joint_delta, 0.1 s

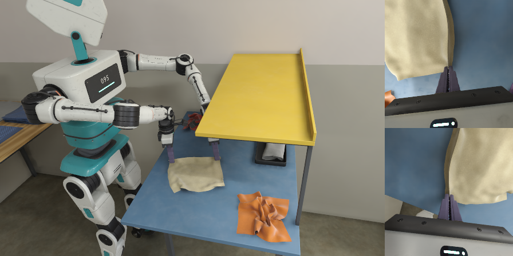R joints 86 -10 -117 85 88 -63 75, 336 101 26, 0 0 -100, 38 -93 0, 3. L joints 83 28 -111 77 83 -64 -104, 539 181 25, 9 4 -100, -38 92 0, 3. Torso joints 408. Base. Camera 887 -815 841, -36 77 -52, 92 37 -9

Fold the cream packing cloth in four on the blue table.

R523523508545503490460503 L516529505548505479565503 B500500500
